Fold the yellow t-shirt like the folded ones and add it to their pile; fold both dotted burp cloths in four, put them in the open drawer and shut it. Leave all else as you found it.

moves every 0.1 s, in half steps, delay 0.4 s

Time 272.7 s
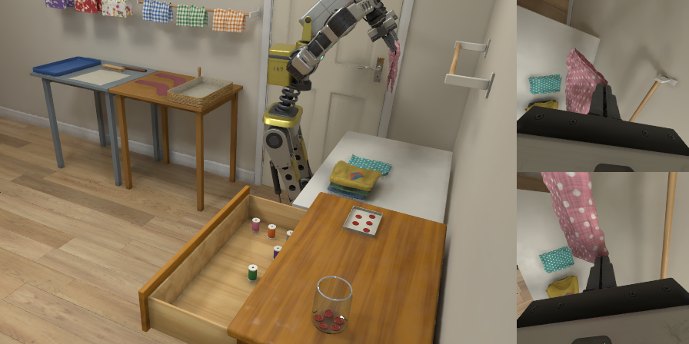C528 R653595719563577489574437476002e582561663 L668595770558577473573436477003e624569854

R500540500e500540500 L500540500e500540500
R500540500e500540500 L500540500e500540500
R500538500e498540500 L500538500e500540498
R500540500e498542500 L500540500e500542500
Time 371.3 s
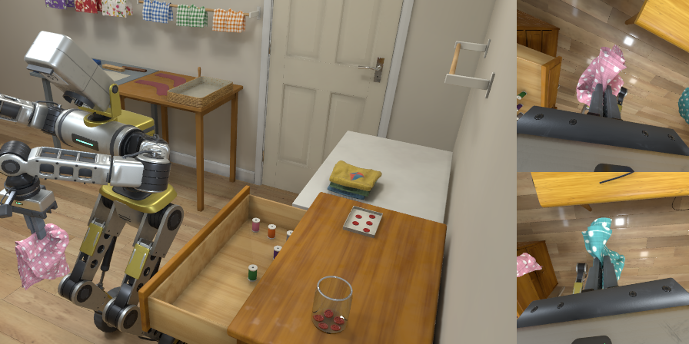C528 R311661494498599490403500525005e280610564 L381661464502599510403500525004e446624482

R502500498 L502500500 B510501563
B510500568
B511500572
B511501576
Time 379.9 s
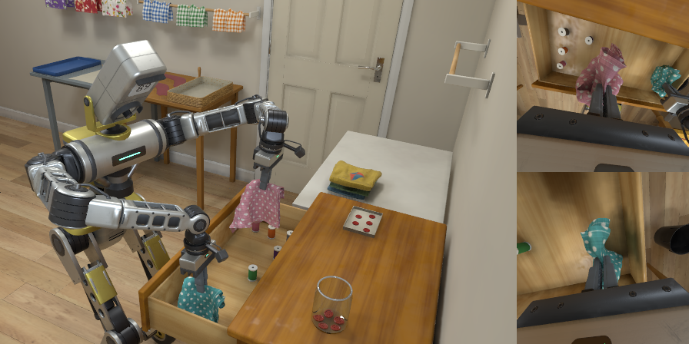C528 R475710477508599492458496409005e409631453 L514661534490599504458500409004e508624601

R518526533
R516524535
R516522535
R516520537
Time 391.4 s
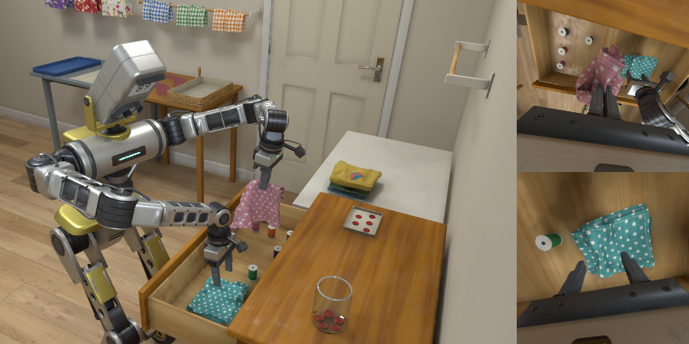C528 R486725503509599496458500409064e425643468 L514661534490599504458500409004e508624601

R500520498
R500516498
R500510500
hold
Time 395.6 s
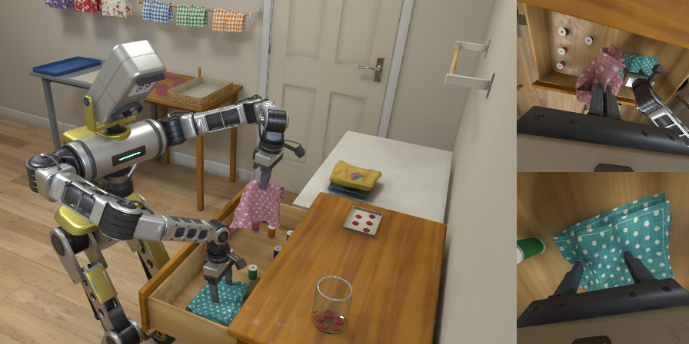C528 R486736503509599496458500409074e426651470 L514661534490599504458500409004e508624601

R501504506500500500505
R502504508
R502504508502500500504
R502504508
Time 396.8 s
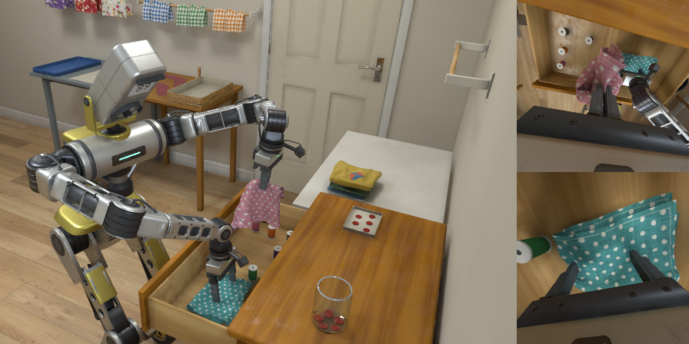C528 R488737505509599496458500409093e428651472 L514661534491599504458500409004e508624601

R500454500502500500496
R500448500
R497450497500500500496
R497450495
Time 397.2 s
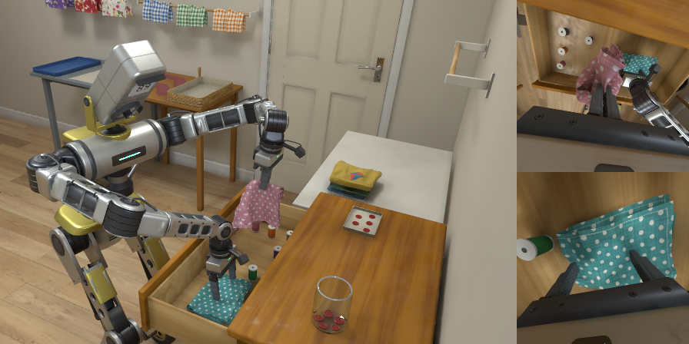C528 R488731506509599496458500409093e428649472 L514661534490599504458500409004e508624601

R496452493500500500497
R496458491
R496464493
R496472493
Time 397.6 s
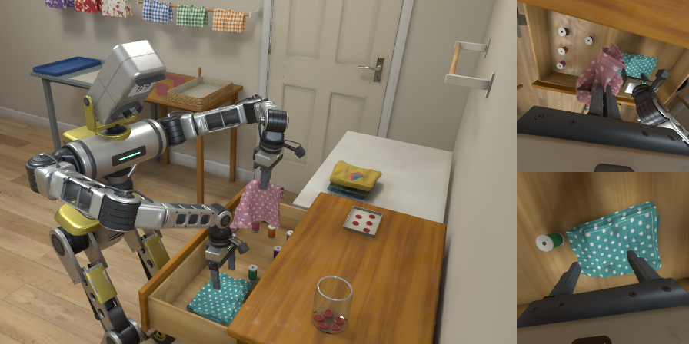C528 R487722505510599496458500409085e426642469 L514661534490599504458500409004e508624601

R499480494
R499490496
R500496498500500500497
R500500500500500500497
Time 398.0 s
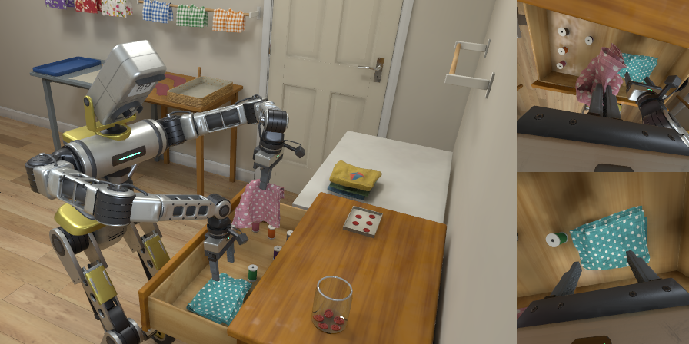C528 R487714503510599496458500409082e424638467 L514661534490599504458500409004e508624601

hold
hold
hold
R494488491
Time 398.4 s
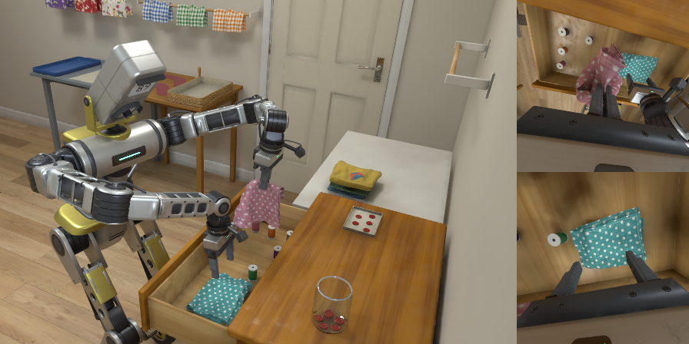C528 R487713503510599496458500409079e424637467 L514661534490599504458500409004e508624601

R490472482500500500497
R485458470 L498500498
R478452464500500502497 L495502497
R474448459 L492502493
R474450459 L492502492500498500500
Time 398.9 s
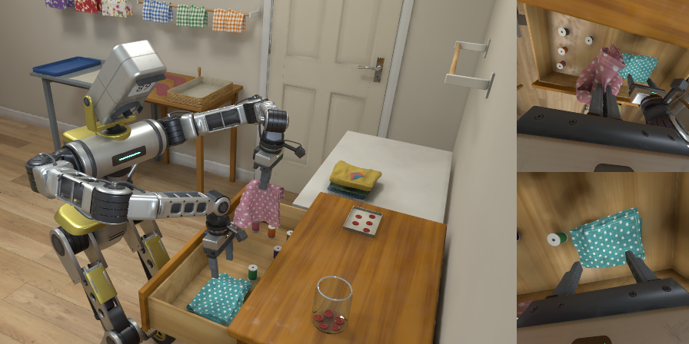C528 R486710501510599496458501409076e422635465 L514661534490599504458500409004e508624601

R474456457498500500500 L492502492
R472460457498500500496 L492502492
R470464456 L489504488
R467468454 L488504482
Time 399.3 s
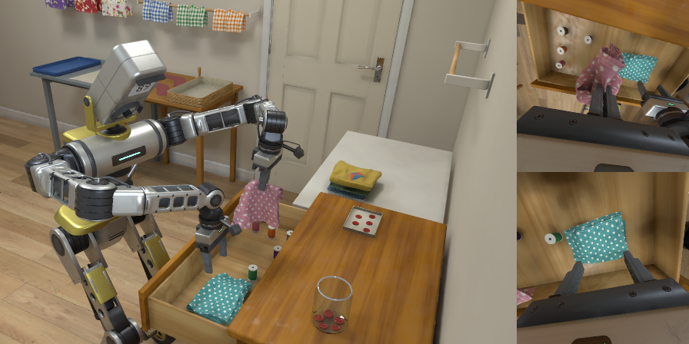C528 R480698492509599496458500409073e415630459 L512661533490599504458500409004e508624601

R465472452 L484506475
R462472449500500500496 L479508470
R458474448e445484475 L473512463
R456476448 L472514457
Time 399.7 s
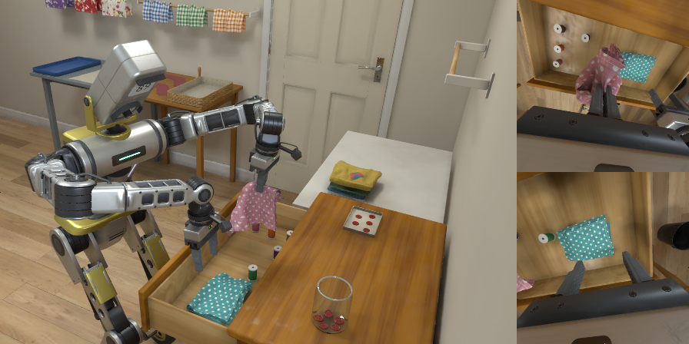C528 R474692483509599495458500409069e406626453 L510662531490599504458500409004e508623598

R456476448 L471516453
R456478448500500502497 L468516450
R454482449 L466516448
R456484450 L466518446e489494449
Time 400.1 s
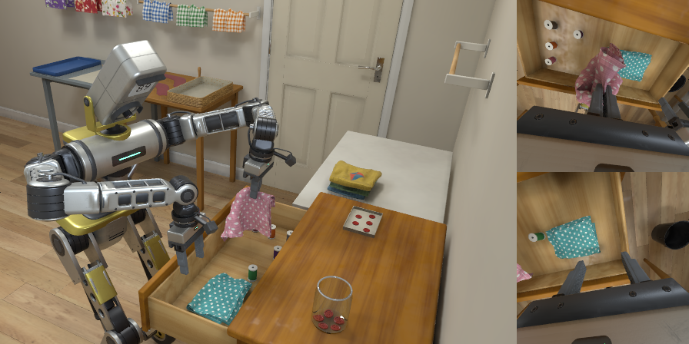C528 R465686473510599495458500409065e394623447 L505664523490599504458500409004e508624592

R457484452 L466520448e489500449
R457486452 L466518448e487502450
R457490454 L468520450
R459492456 L466520448
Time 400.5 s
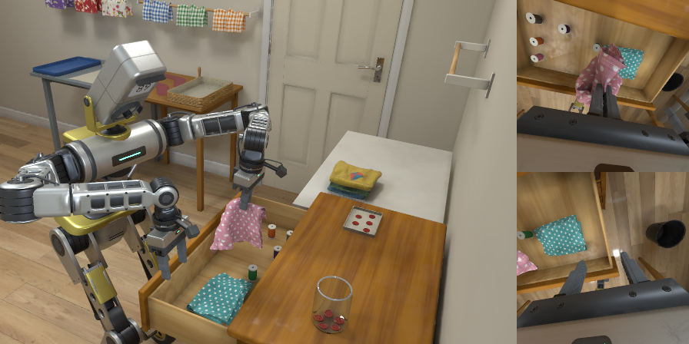C528 R456682462509599496458500409062e382623443 L498668512490599504458500409004e506624581

R459492456 L466524448
R457494456 L465526444
R458494458 L463528445
R460494460 L463528445
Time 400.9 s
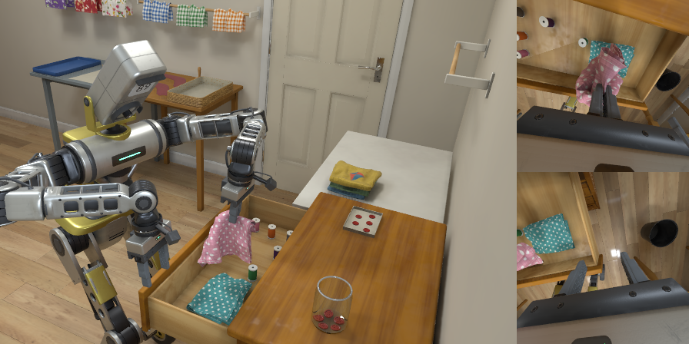C528 R446679451509599496458500409062e371624441 L490673500490599504458500409004e503625570

R463496461 L466530446
R464496465 L468534448
R469498470e466500503 L469538454
R472498474 L472540459
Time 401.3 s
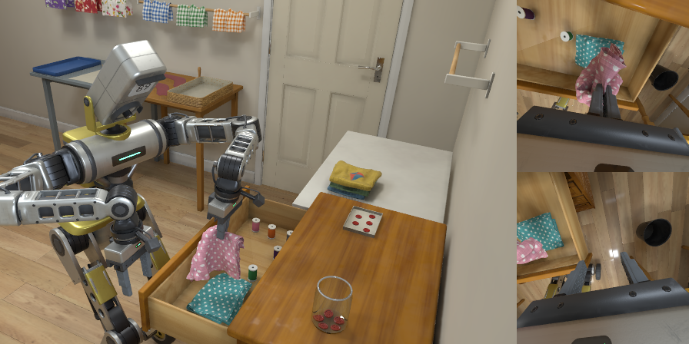C528 R438678443509599496458500409062e361626440 L483678490490599504458500409004e498628559

R475498479 L478546466
R478500482 L481552469
R482500485 L485552477
R487500489 L488546482
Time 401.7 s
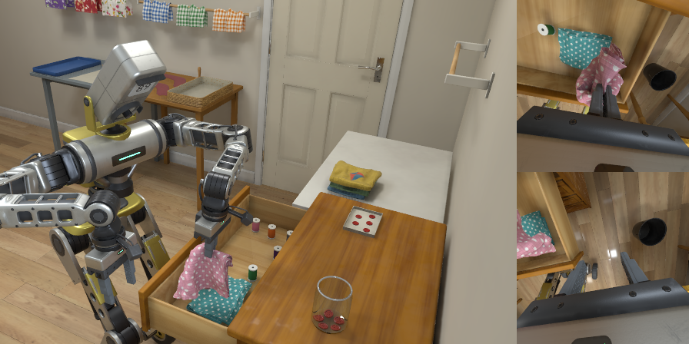C528 R431677436509599496458500409062e354627440 L477686480490599504458500409004e491632549

R492500493 L493536487
R495500497 L496528491
hold
L500504498
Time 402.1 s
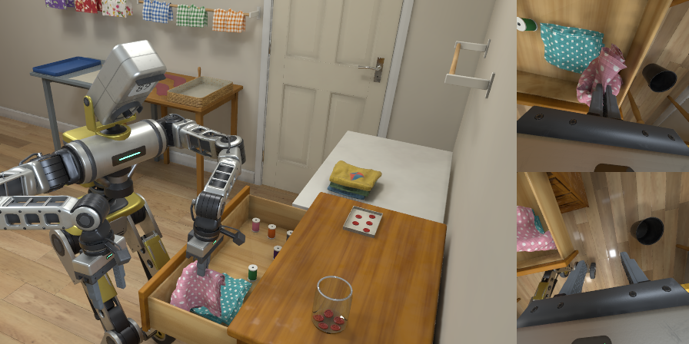C528 R427677433509600496458500409062e350628441 L473696474490599504458500409004e487638544

L500500500
R500500500
hold
hold
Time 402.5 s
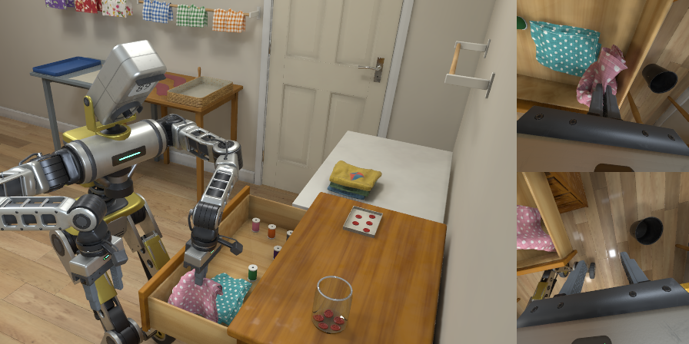C528 R427677433509600496458500409062e350629441 L473700473490599504458500409004e486640542

hold
hold
L503508503
L503518505
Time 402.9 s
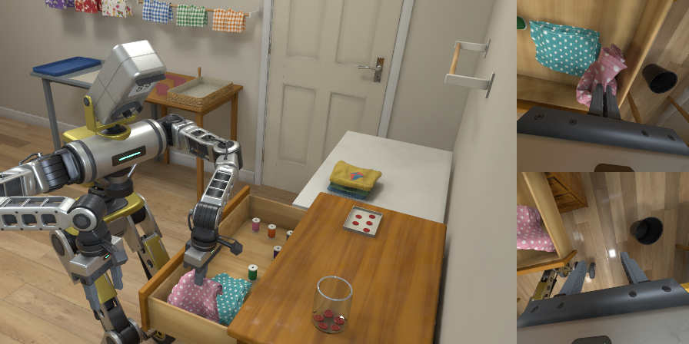C528 R427677433509600496458500409062e350629441 L473700473490599504458500409004e486640542

L504526509
L505530511
L506528517
L509526521497500503500
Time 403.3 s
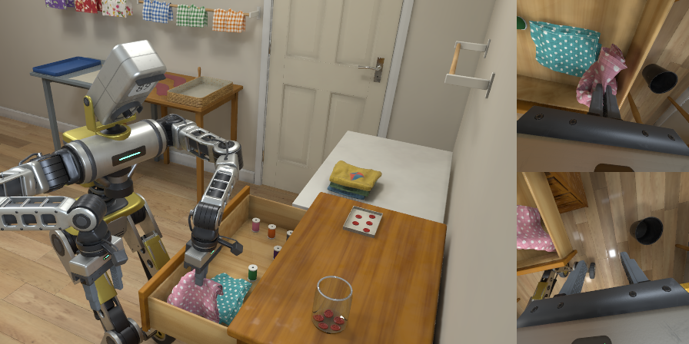C528 R427677433509600496458500409062e350629441 L473703474490599504458500409004e487641543

L511522524495500503500
L514520528495498503500
L515520530495498503500
L515520530495500503500
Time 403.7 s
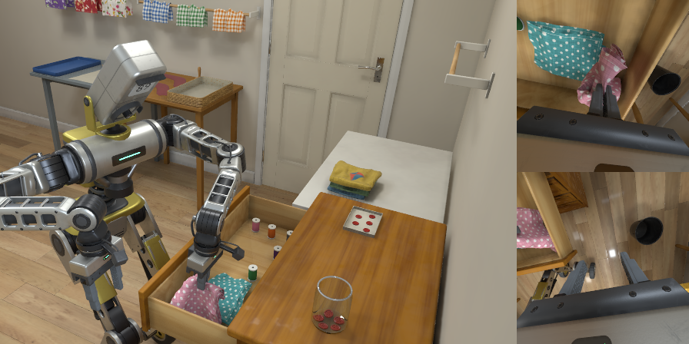C528 R426677433509600496458500409062e350629441 L474708477490599503458498409004e490644546

L514518528e523498530
Re500506498 L512518528e518498525
L514518528
L515520530
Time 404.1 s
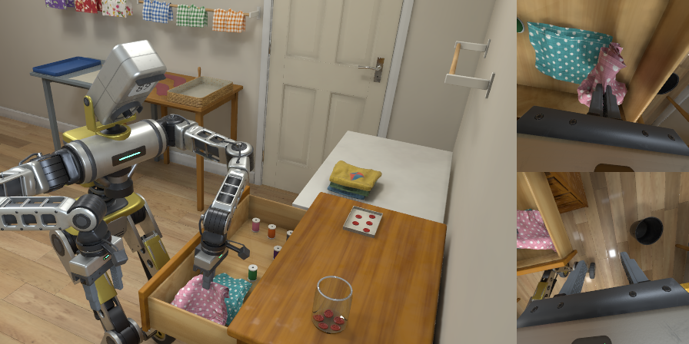C528 R427677433509600496458500409062e350629441 L477712483488599499459494409004e497646554

L513522530
L512520528
L512522526503500497500
L514522526505500497500
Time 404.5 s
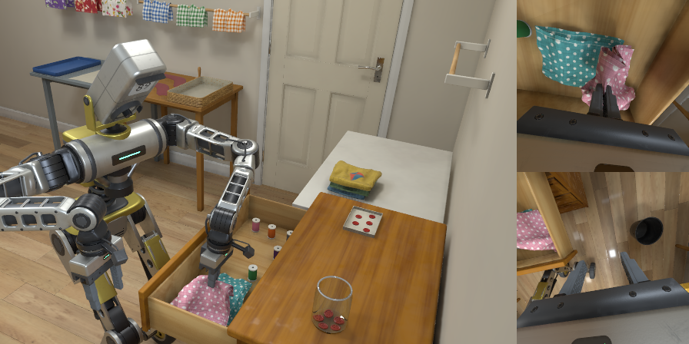C528 R427677433509599496458500409062e350629441 L480716489487599498459493409004e500646559

L511520524506500499500
L511518520504500499500
L507516515503500497500
L504510509
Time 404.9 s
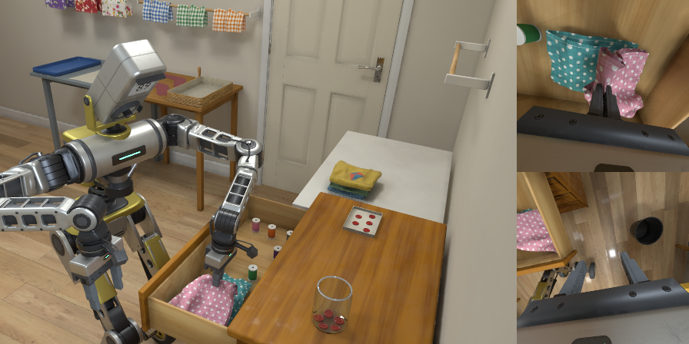C528 R426677433509600496458500409062e350629441 L483721495489599500458496409004e502648563

L501506506502498500500
L500502502
hold
hold
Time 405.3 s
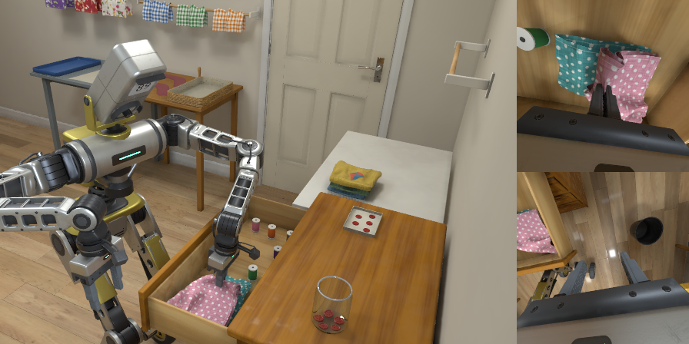C528 R426677433509600496458500409062e350629441 L485724498490599503458498409004e503649565

hold
L502500502505500497500
L503498505511500495500
L504498507517500492500
L507500511520500489500
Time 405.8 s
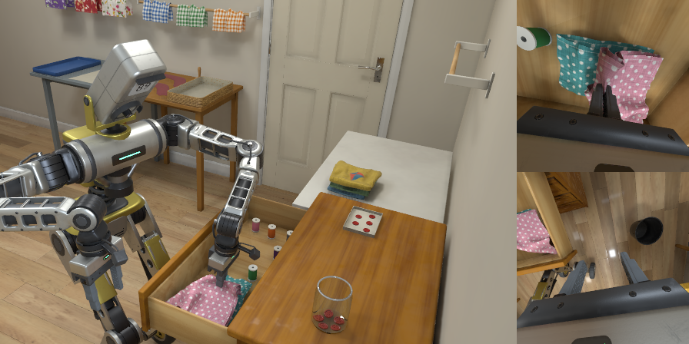C528 R427677433509600496458500409062e350629441 L485724498490599504459499409004e503649565

L507500511522500489500
L504500509522500489500
L504504509522500489500
L504510509522500489500
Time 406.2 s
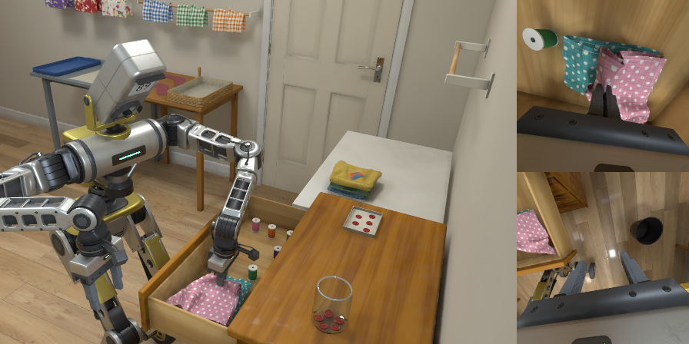C528 R427677433509600496458500409062e350629441 L486724500495599514459511410004e500648560

L504520507521500491500
L503524505515500495500
L501524504500500500500
L500522500485502505500
